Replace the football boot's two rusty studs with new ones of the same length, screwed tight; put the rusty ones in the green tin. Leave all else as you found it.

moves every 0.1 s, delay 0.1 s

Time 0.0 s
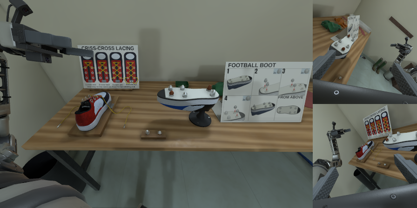C539 R567523271425516564565536567110e607581211 L451516331598516508514460410110e391568287

hold
B505500503
B518500511
B534501519
B544501524
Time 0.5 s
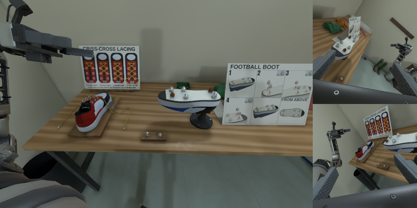C538 R567523271425516565565536566110e607582211 L451516331598516509514460409110e392568288

B542501524
B531500518
hold
hold
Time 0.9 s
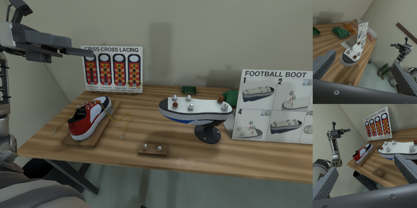C539 R567523271425516564565537566110e607581210 L451517331598516508514460410110e391568287

hold
hold
hold
hold
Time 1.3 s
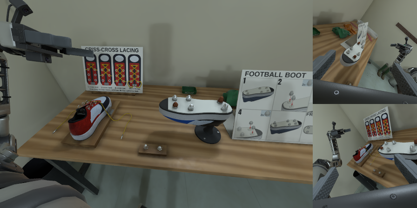C539 R567523271425516564565536567110e607581211 L451516331598516508514460410110e391568287

hold
hold
L514507499503500500488
L529514498506501501472
L540520497508502502500
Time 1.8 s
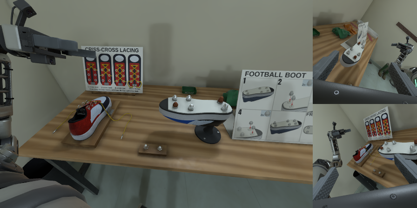C539 R567523271425516564565536567110e607581211 L455518331598516509514463408084e392569287

L545522496509502502485
L547524496509502504500
L547524497509502507487
L547523497509502511500
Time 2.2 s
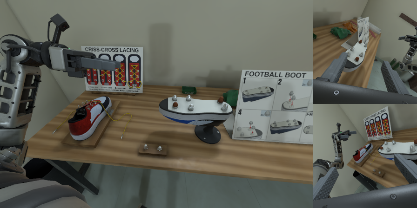C539 R567523271425516565565536566110e607581211 L475528329598520508513475404055e395573287

L545521497508502514493
L535517498506502515500
L526513500504502515500
L519510501502501514497e499462521
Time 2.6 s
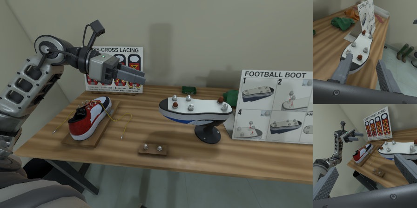C539 R567523271425516565565536566110e607581211 L493537328591541507512489401047e391556296

L514508502501501514500e510479524
L512506502501501514500e522494529
L512505501501501515500e531498533
L513506500501501517496
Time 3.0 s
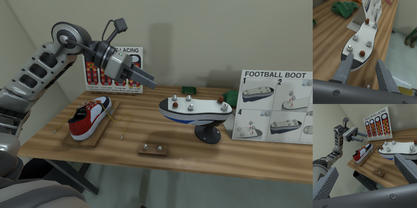C539 R567523271425516565565536566110e607581211 L499540328580559506512494401044e399551308

L513506501501501519500
L513505501501502519500
L512504501500502518500
L512505500500502518496
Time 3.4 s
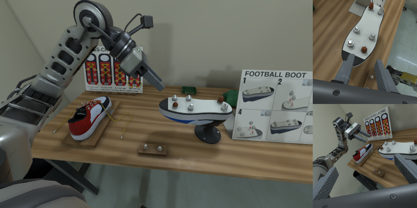C539 R567522271425516565565536566110e607581211 L504542328564577505511498401040e412548318

L512505500500503519500e537479519
L512504500500503519500e533475515
L512504500500503518500e529471511
Re499500499 L511503500500503518496e529471508
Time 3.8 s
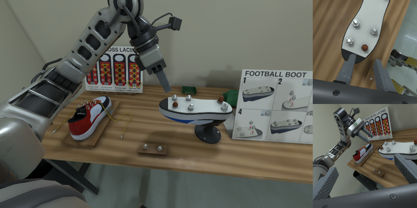C539 R567522271425516564565536566110e607581211 L509544328540592503507500400036e428539326

L511503500499503518500e530473506
L512503500499503518500e532474504
L511503500499503518500e531473501
L511503500499503517500e532475499
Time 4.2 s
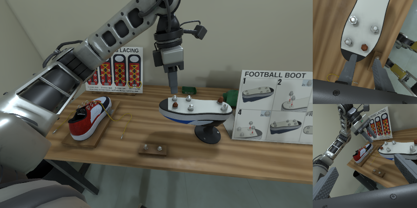C539 R567523271425516565565536567110e607582210 L514546328510599501502500400032e445524329

L507502501499502512500e521483498
L503500500500500505497
L500500500500500500497
L500500500500500499500
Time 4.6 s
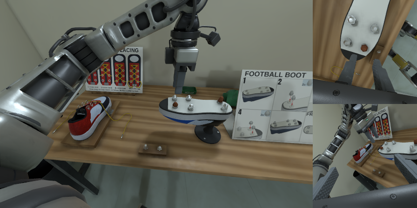C539 R567523271425516564565536567110e607581210 L516546328499600500501500400029e450519328

hold
hold
L500500500500521500500e494486497
L500500500500541500500e490474494
L500499500500549500500e490468491
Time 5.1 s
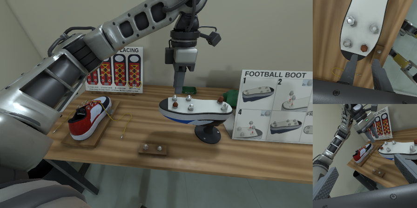C539 R567523271425516564565536567110e607581210 L516546328500600500480500402029e448514327

L500500500500550500500e495480494
L500500501500550500500e497492497
L500500500500550500500e498495498
L500500500500550500500
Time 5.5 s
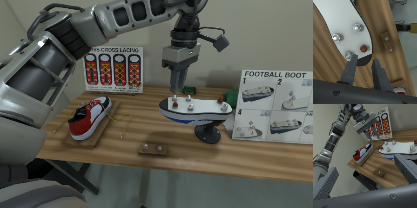C539 R567523271425516564565536567110e607581210 L516546328500600500425500434029e447509326

L500500500500550500500
L500500500500550500500e500500500
L500501500500548500500e498494498
L500508500500537500500
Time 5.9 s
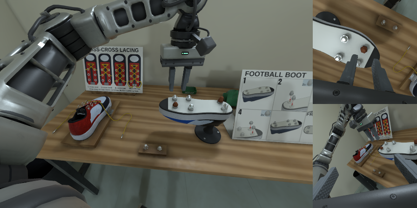C539 R567522271425516564565536567110e607581210 L516546328500600500401500510029e446508325

L501515501500526500500
L501519501500520500500
L501520501500518500500
L501522501500514500500
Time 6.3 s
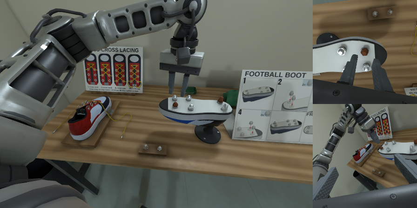C539 R567523271425516565565536566110e607581210 L517552329500600500411500545029e446511326

L501523501500510500500
L500521500500506500500
L500516500
L500509500
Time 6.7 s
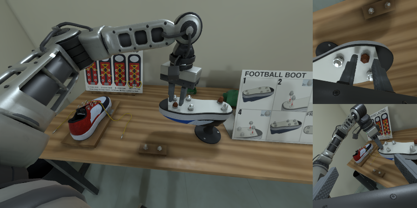C539 R567523271425516564565536567110e607581210 L517561329500600500419500559029e445517328

hold
hold
hold
L500499500500500500471
hold
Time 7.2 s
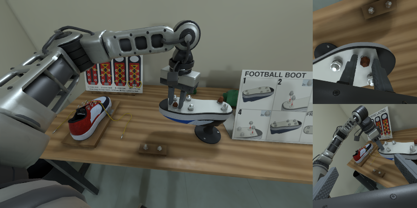C539 R567523271425516564565536567110e607581210 L517563329500600500419500559029e445518328

L500500500
hold
L500500500500494500500
L500500500500483500500
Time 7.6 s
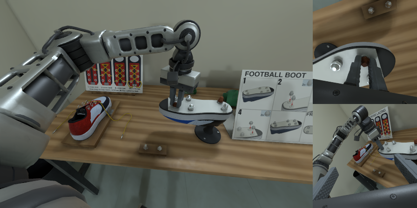C539 R567523271425516564565536567110e607581210 L517563329500600500419500558016e445518328

L500500500500469500500e501495499
L500500500500456500500
L500500500500448500500
L500500500500446500500e499492498
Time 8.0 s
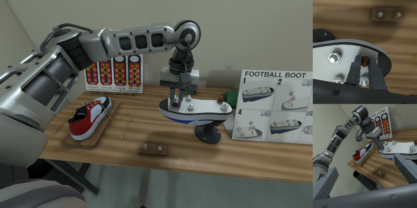C539 R567523271425516564565536567110e607581210 L517563329500600500401500511016e445516328

L500500500500446500500
L500500500500445500500
L500500500499445500500
L500500500500446499500e499491497
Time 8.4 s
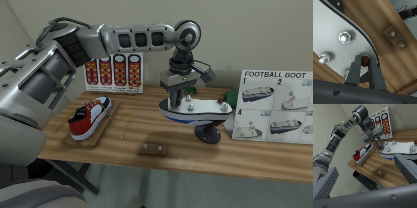C539 R567523271425516564565536567110e607581210 L517563329500600500417500444016e445513327

L500500501500446499500
L500500501500445500500
L500500501500445500500
L500500501500445500500
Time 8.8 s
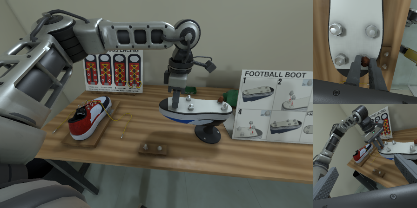C539 R567522271425516564565536567110e607581211 L517563329500600500493500400016e445509326

L500500501500445500500e500490497
L500500501500446500500
L500500501501446500500
L500500501501445500500
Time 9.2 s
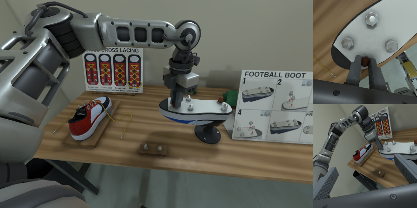C539 R567523271425516565565536567110e607582210 L517563329500600499567499426016e445506325

L500500501500445500500
L500500501500446500500e501488495
L500500501500446500500
L500500501501445500500
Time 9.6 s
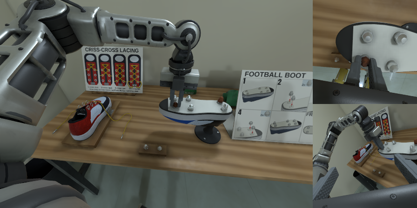C539 R567523271425516565565536567110e607582210 L517563329500600500600500497016e445502323

L500500501500445500500
L500500501500446500500
L500500501500446500500e503487493
L500500501500445500500
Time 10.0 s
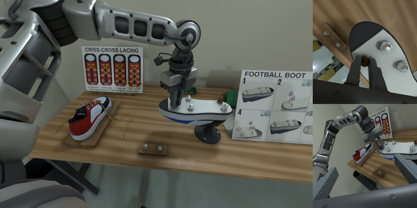C539 R567523271425516564565536567110e607582210 L517563329500600500571500570016e446497321

L500500501500457500500
L500500501500479500500
hold
hold
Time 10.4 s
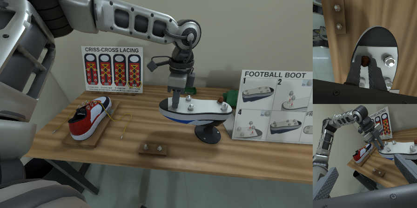C539 R567523271425516564565536567110e607581210 L517563329500600500530500596016e446495319

L500500501500500500510
hold
L500500500
hold
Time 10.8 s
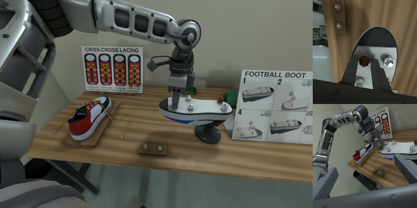C539 R567523271425516564565536567110e607581210 L517563329500600500529500596026e447495319

L500500499501504500500
L500500500501523500500
L500500500500543500500
L500500500500552500500
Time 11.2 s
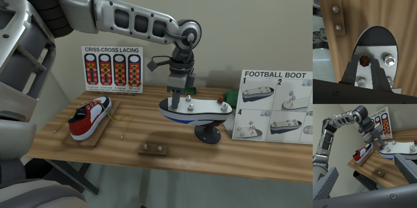C539 R567523271425516564565536567110e607581210 L517563329500600501550499587026e446497320

L500500500500554500500
L500500500500555500500
L500500501500554500500
L500500500501554500500e500507503
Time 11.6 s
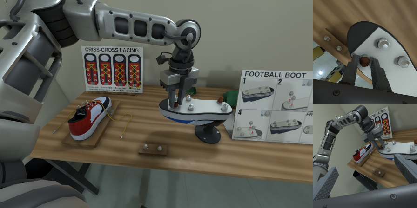C539 R567523271425516564565536567110e607581210 L517563329501600500597500525026e445502323

L500500500501554500500
L500500499500555500500
L500501500500555500500
L500500500500554500500
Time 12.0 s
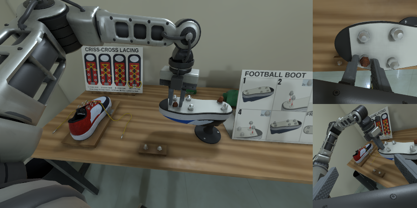C539 R567523271425516564565536567110e607581210 L517563329501600500585499447026e445506325

L500500500500554500500e500506502
L500500500500554500500
L500500500501554500500
L500500500501554500500
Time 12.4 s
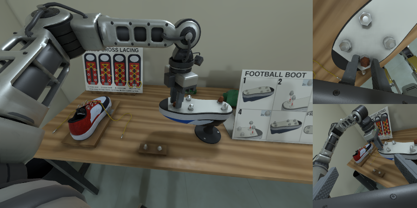C539 R567522271425516565565536567110e607581210 L517563329500600500531499405026e445508325

L500500500500555500500
L500500500500555500500
L500500500500554500500e502505502
L500500500500554500500
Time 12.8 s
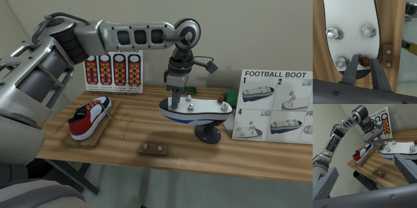C539 R567522271425516564565536567110e607581210 L517563329501600500452500412026e445512327

L500500500500554500500
L500501500500554500500
L500500500500555500500e501504501
L500500500501555500500
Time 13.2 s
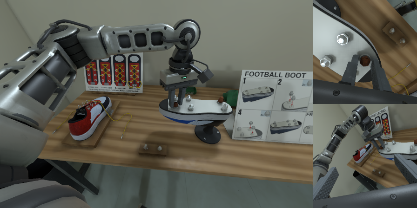C539 R567523271425516565565536567110e607582210 L517563329500600499401500483026e445515328

L500500500501554500500
L500500500500554500500
L500500500500551500500
L500500500500532500500
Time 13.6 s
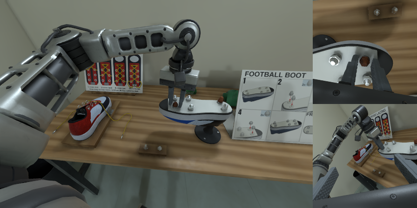C539 R567523271425516564565536567110e607581210 L517563329500600500414500551026e445517328

L500500500500512501500
hold
L500500500500500500474
hold
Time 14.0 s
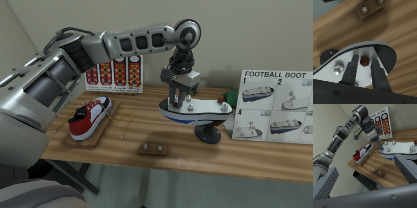C539 R567523271425516564565536567110e607581210 L517563329500600500432500574026e446518328

hold
hold
L500500500500496500500
L500500500500477500500e500495499
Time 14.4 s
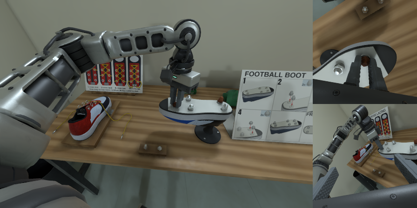C539 R567523271425516564565536567110e607581210 L517563329500600500432500573016e446518328

L500500500500457500500
L500500500500448500500
L500500500500446500500
L500500500500445500500e499492498
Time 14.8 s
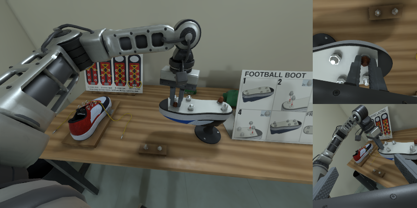C539 R567523271425516564565536567110e607581210 L517563329500600500402500520016e445516328

L500500500500445500500
L500500500500446500500
L500500500500446499500
L500500500500446500500e500493498
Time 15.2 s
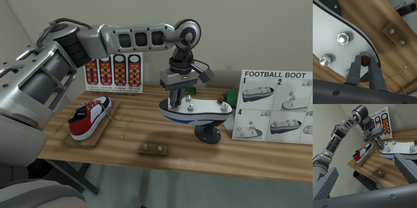C539 R567523271425516564565536567110e607581210 L517563329500600500412500452016e445514327

L501500500500446500500
L501500500500445500500
L501500500500445499500e499491497
L501500500500446500500
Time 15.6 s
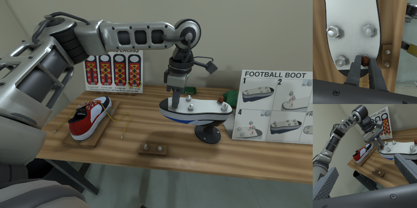C539 R567523271425516564565536567110e607581210 L517563329500600500484500401016e445510326

L501500501500446500500
L501500501500446500500
L501500501500445499500
L501500501500445499500e500489496
